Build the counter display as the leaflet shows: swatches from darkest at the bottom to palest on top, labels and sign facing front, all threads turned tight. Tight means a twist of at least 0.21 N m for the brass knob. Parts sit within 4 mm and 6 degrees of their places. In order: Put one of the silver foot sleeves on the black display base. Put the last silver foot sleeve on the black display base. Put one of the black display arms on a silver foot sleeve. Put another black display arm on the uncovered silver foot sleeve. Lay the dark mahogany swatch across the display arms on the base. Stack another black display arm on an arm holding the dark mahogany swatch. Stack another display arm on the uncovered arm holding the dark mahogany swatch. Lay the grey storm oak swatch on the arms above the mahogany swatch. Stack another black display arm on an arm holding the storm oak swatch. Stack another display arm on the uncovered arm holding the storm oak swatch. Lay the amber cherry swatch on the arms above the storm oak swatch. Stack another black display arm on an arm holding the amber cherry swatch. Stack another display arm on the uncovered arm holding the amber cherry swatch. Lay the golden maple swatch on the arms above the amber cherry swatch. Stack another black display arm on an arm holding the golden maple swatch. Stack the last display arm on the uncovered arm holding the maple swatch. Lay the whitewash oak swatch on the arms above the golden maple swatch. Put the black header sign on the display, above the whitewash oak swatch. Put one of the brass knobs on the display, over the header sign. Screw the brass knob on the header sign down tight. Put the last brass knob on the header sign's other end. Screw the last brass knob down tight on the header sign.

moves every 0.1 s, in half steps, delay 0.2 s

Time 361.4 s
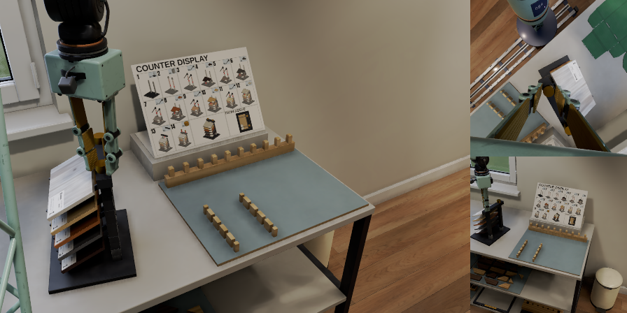C532 R431629447500600500403500526038e437479349

R500500500500520500479
R500500500500542500500
R500500500498564499500
R500500500498576499500
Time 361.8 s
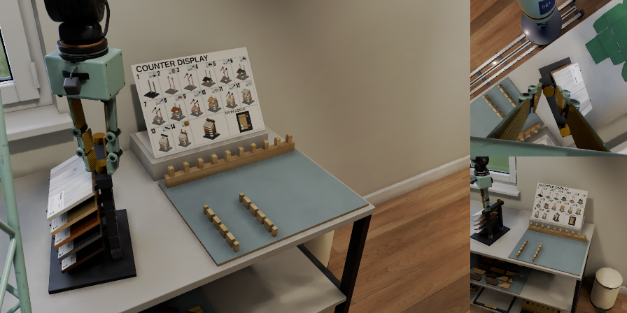C532 R431629447500600500403500523038e437479349

R500500500500582500500
R500500500500584500500
R500500500500584500500
R500500500500584500500
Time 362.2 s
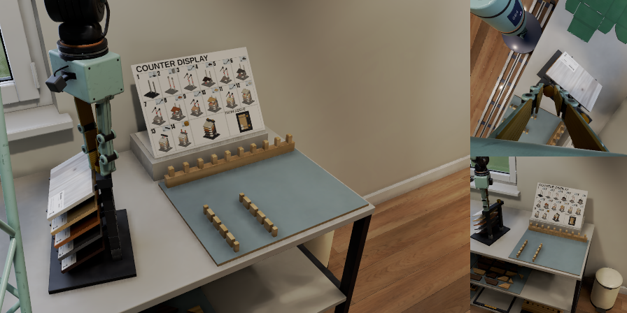C532 R431629447500600500427500568029e437479349

R500500500500582500500
R500500500498582499500
R500500500498584499500
R500500500500584500500
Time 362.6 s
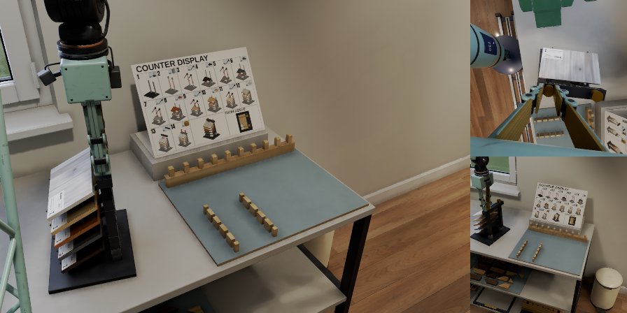C532 R431629447500600500479500598029e437479349

R500500500499582502500
R500500500499574502500
R500500500500562500500
R500500500500530500510
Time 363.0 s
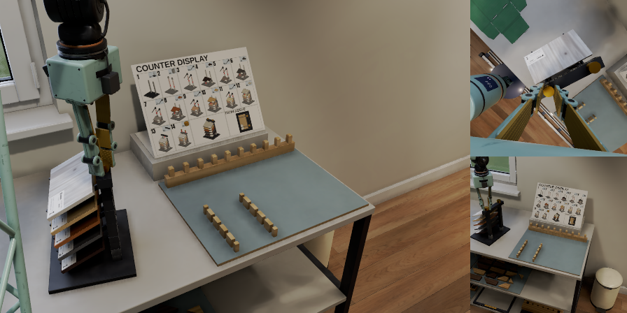C532 R431630447500600500539500592029e437479349

R500500500500490500508
R500500500500454500500
R500498500500430500500
R500500500500418500500
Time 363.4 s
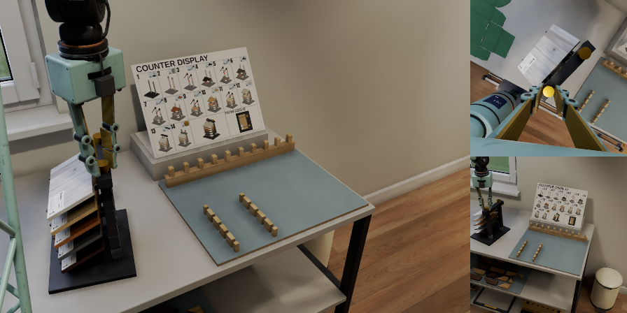C532 R431630447499600500558501581038e437479349

R500500500500416500500
R500500500500418500500
R500500500500428500500
R500500500502444501500
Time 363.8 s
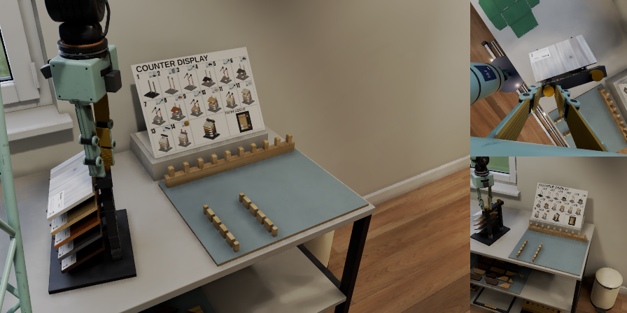C532 R431629447500600499508501600037e437479349

R500500500502468501500
hold
hold
hold
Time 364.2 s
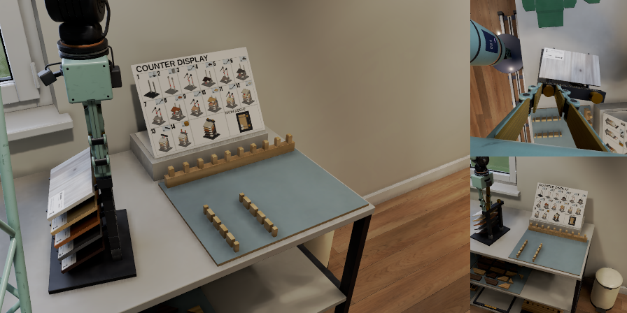C532 R431629447499600500467500594037e437479349

R500500500500524500479
R500500500498548499500
R500500500498568499500
R500500500500578500500
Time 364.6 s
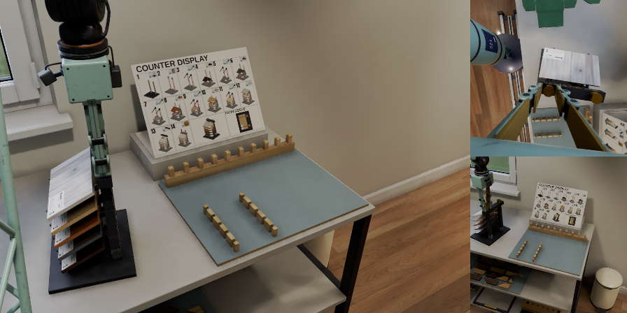C532 R431629447499600500472500596036e437479349

R500500500500584500500
R500500500500584500500
R500500500500584500500
R500500500500584500500
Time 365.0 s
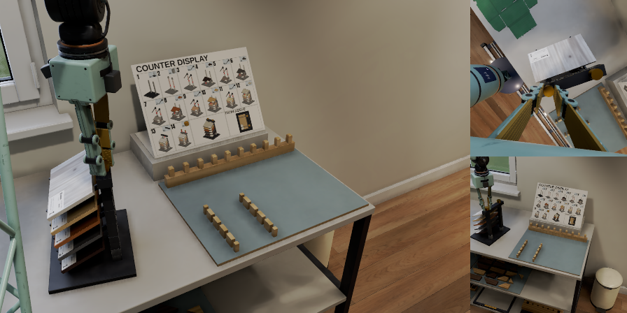C532 R431629447500600500525500597028e437479349

R500500500500584500500
R500500500500584500500
R500500500498584499500
R500500500498584499500
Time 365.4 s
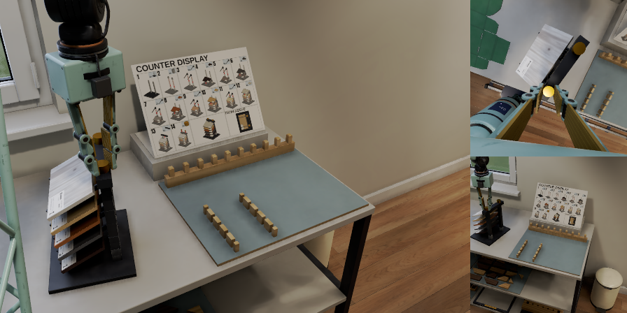C532 R431629447500600500577500564028e437479349

R500500500500584500500
R500500500500586500500
R500502500500586500500
R500502500500586500500
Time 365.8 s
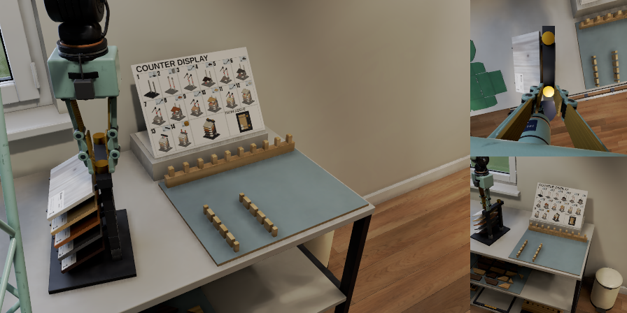C532 R431629447500600500600500509028e437479349

R500502500500586500500
R500502500499576502500
R500500500500500500500
hold
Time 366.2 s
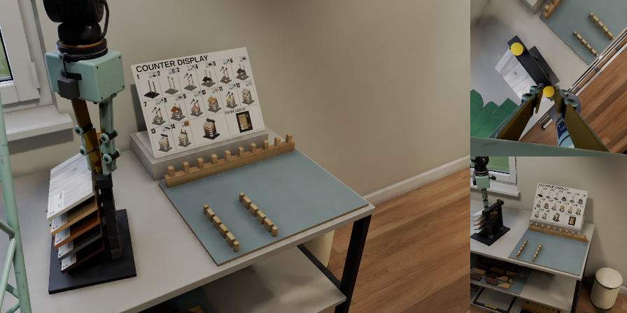C532 R431629447500600500587500450028e437479349

hold
hold
hold
R500500500500502500500
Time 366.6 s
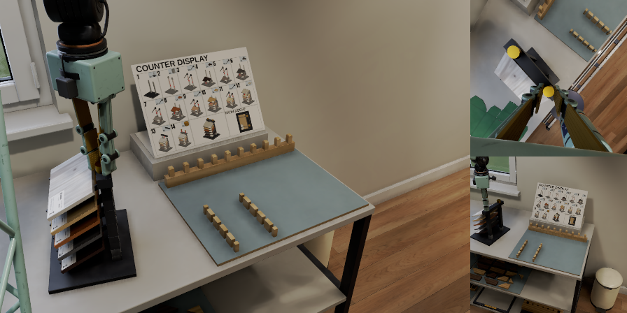C532 R431629447500600500586500449028e437479349

R500500500500520500500
R500500500500544500500
R500500500500568500500
R500500500500582500500
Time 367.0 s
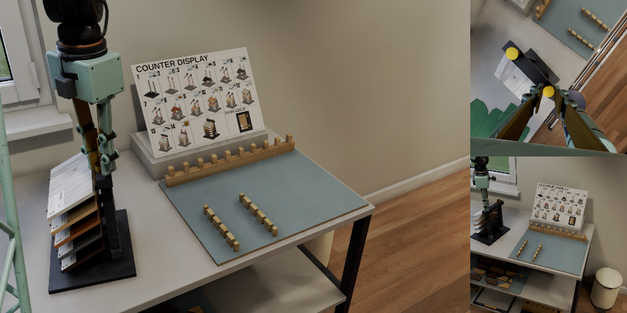C532 R431629447500600500582500443029e437479349

R500500500500586500500
R500500500500586500500
R500500500498586499500
R500498500500588500500
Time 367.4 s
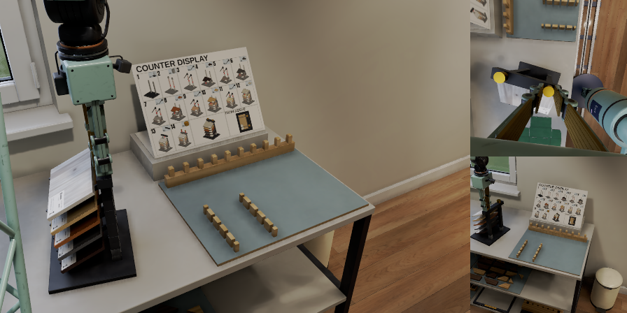C532 R431630447500600501538501407029e437479348

R500498500502588501500
R500498500503580502500
R500498500502568501500
R500498500500548500500
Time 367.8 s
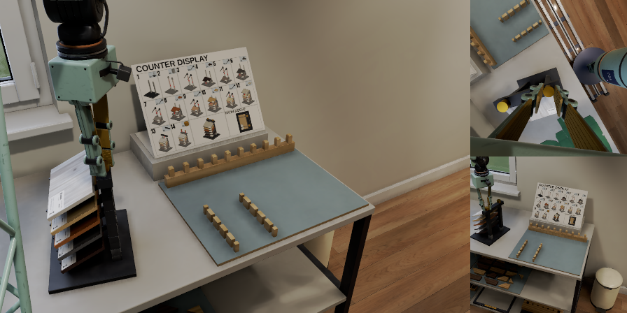C532 R431630447500600500477500403030e436479350

hold
hold
R500498500500502500500
hold
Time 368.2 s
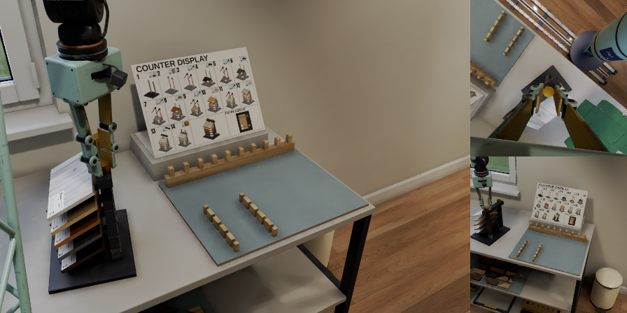C532 R431630447500600500452500412028e437479349

R500498500500502500512
hold
hold
hold
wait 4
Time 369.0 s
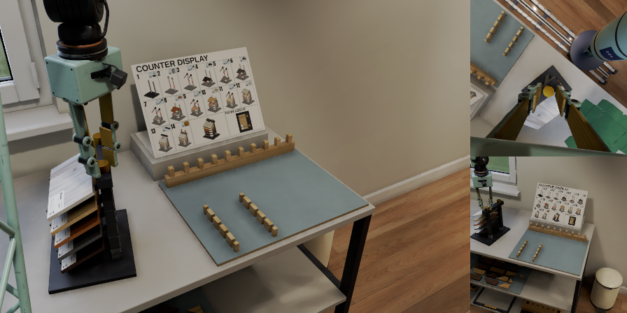C532 R431629447500600500451500413040e437479349

R500478500
R499454502500498500500
R495438509500484500500
R493442522500468500500
R489458534498454499500
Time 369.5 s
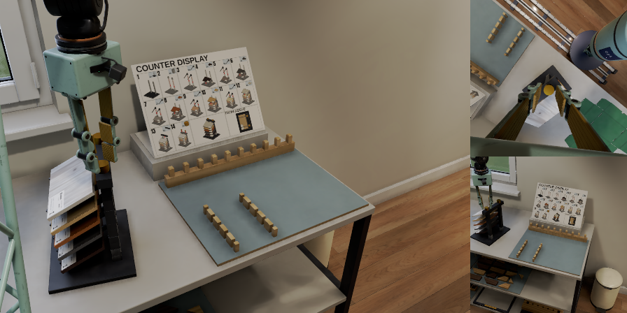C532 R431625447500600500452500413040e437479346

R485474542498448499500
R483488548499446502500
R484492546499446502500
R486496545500446500500
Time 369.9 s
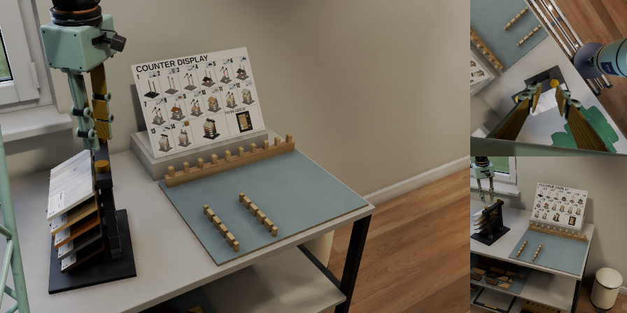C532 R429615453501600500479500402040e436479347

R484500543500446500500
R487500543502448501500
R486502545502448501500
R484504543502448501500
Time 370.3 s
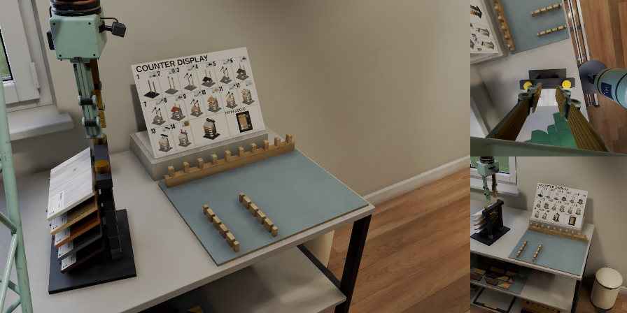C532 R426614462500600499518499402040e435481356

R484508546502448501500
R487516543502452501500
R486520537503458500500
R490524525503468500500
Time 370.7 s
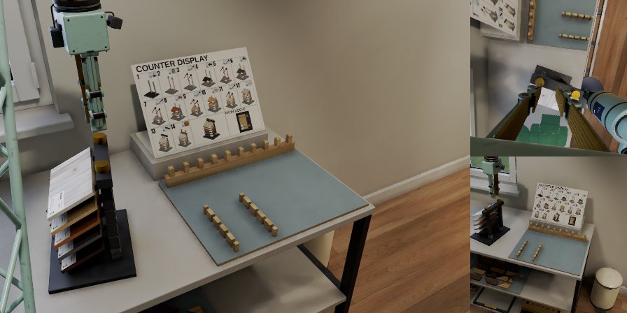C532 R423615472500600499553499415040e434484365

R493524515502476501500
R499522507502486501500
R500516503
hold
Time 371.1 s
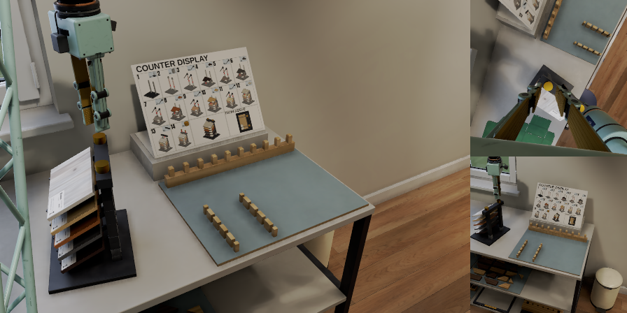C532 R421620478500600499573499432040e432487372

R500502500
hold
hold
hold
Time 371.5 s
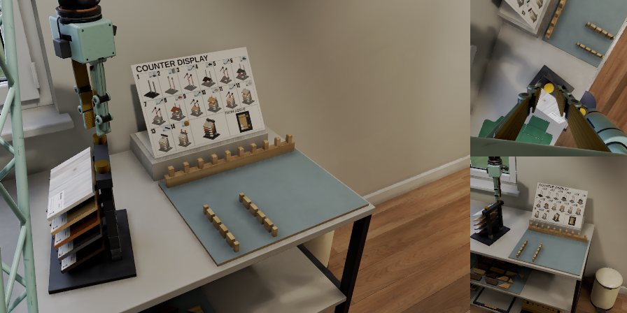C532 R421622478500600499575499433040e432487372

R501512498
R501524498
R503530500
R500526500
R500520500
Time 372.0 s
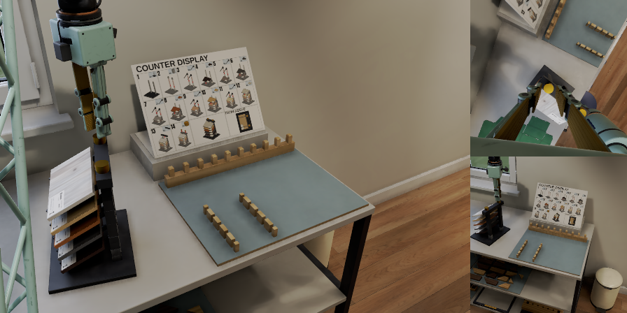C532 R421624478500600499574500433040e432487373

R500516500
R500508500
hold
hold
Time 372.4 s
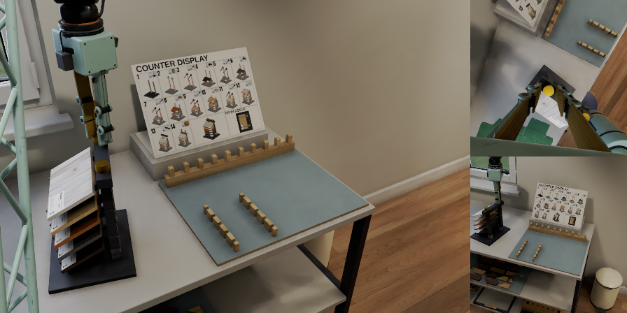C532 R421629478500600499574499433040e432488375

R500500500502500501476
R500500500
hold
hold
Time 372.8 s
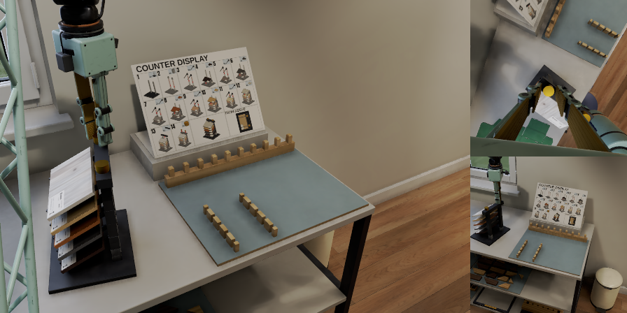C532 R421629478500600500574500433040e432488375

hold
hold
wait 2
R500500500500522500500
R500500500500546500500
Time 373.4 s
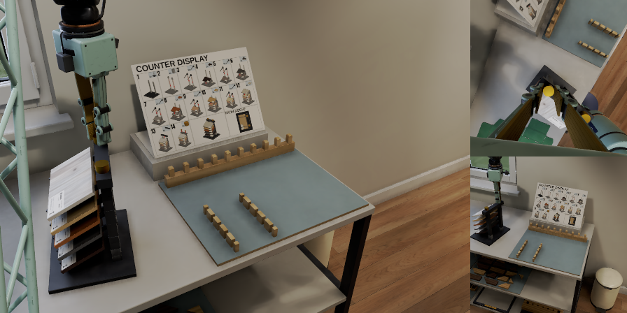C532 R421629478499600500574500433029e432488375

R500500500500568500500
R500500500500578500500
R500500500500584500500
R500500500500586500500
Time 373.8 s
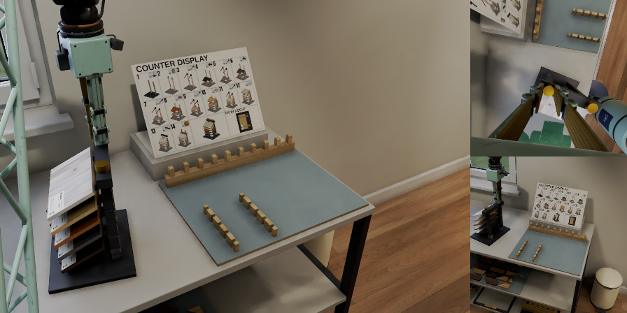C532 R421629478500600500547500412029e432488375

R500500500500586500500
R500500500500586500500
R500500500500584500500
R500498500500584500500
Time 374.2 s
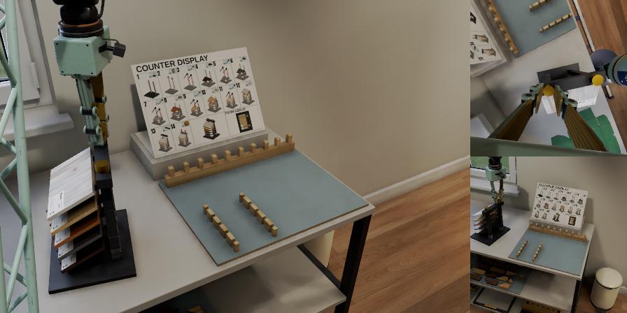C532 R421629478500600499487499401029e432488375

R500500500497586500500
R501500498500586500500
R500500500500582500500
R500500500500572500500
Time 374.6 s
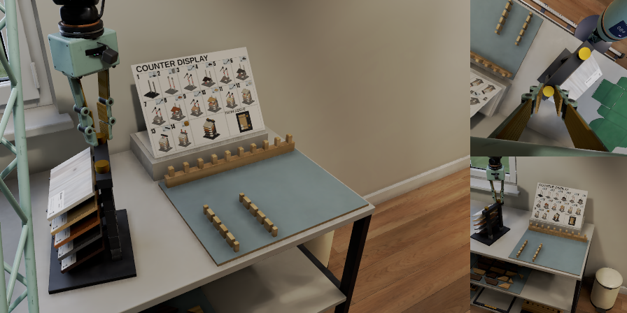C532 R421629478500600500433500426030e432488375

R500500500500556500500
R500500500503532500500
hold
hold
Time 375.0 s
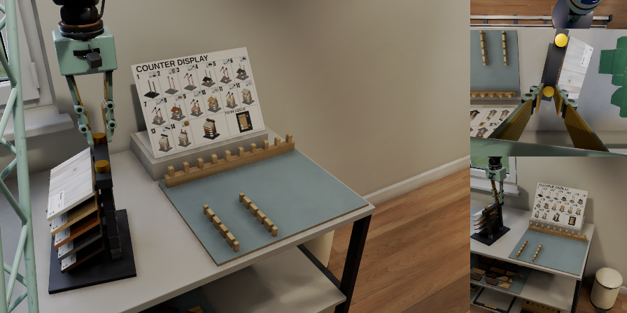C532 R421629478500600500407500464029e432488375

R500498500500500500511
hold
hold
hold
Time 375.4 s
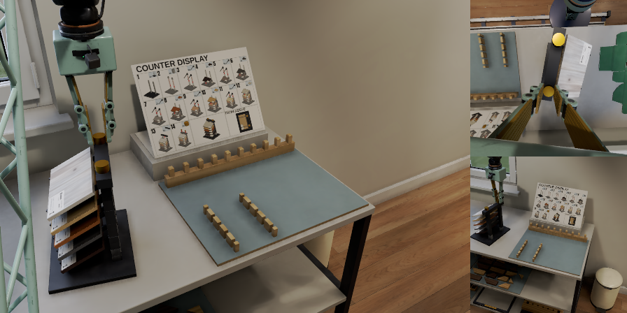C532 R421629478500600500406500465033e432488375

R500502500
hold
hold
hold
R500482500
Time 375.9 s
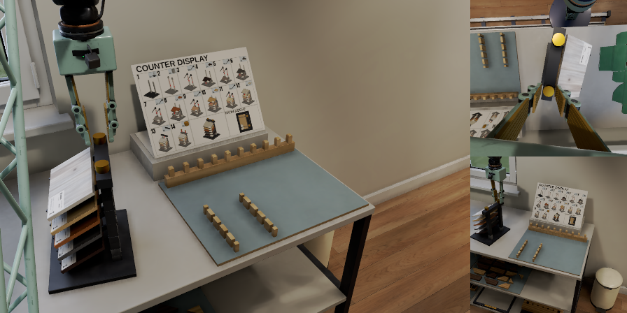C532 R421629478500600500406500465040e432488374

R500462500
R497440498
R491428498
R482418496
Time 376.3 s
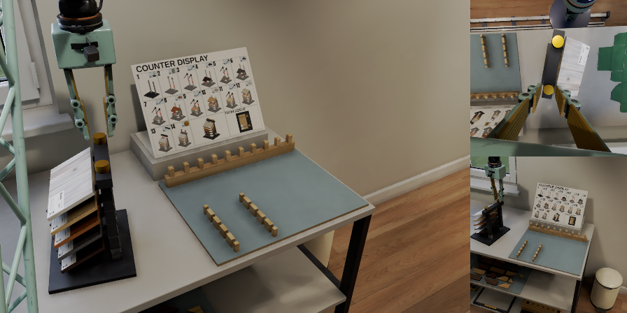C532 R421624478500600501406500465040e432487373

R475416493
R473426492
R478440493
R484460495
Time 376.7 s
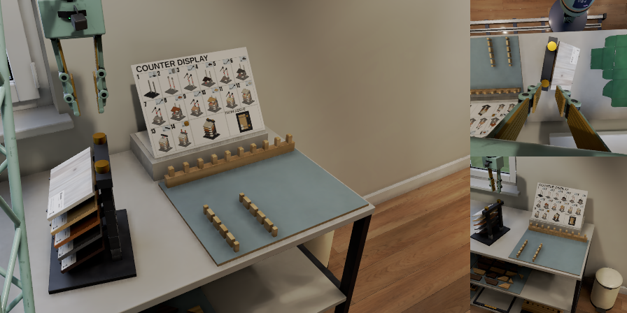C532 R418607477500600501406500465040e432484366

R490476497
R493488499
R497496500
hold
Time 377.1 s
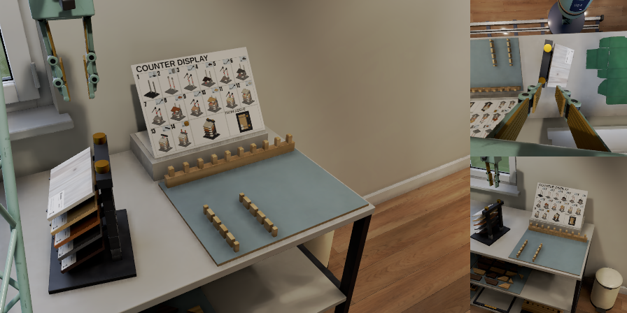C532 R415599476500600501406501465040e431483362

hold
hold
hold
hold
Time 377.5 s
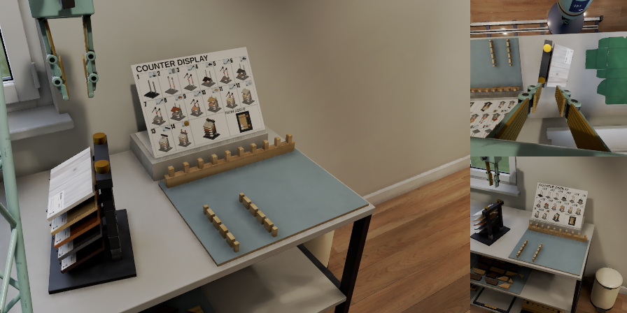C532 R414599476500600500406500465040e431483363

hold
hold
hold
hold
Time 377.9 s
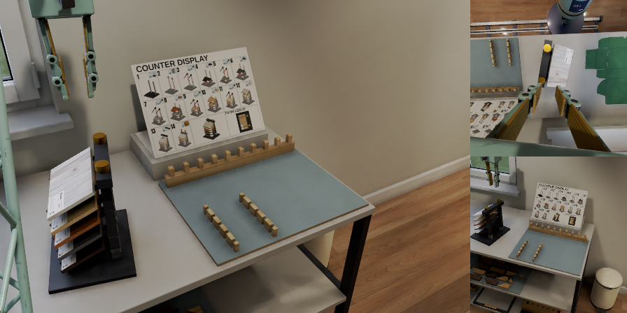C532 R414599476500600500406500465040e431483363

hold
hold
hold
hold
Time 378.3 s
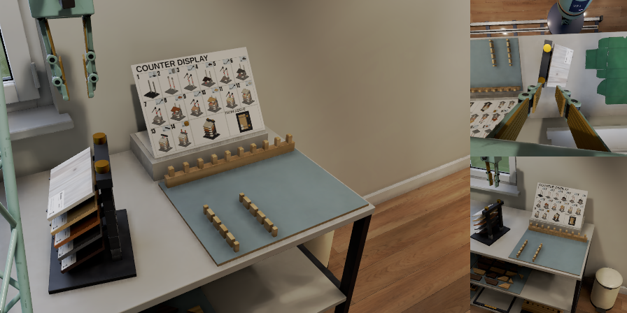C532 R414599476500600500406500465040e431483363

done
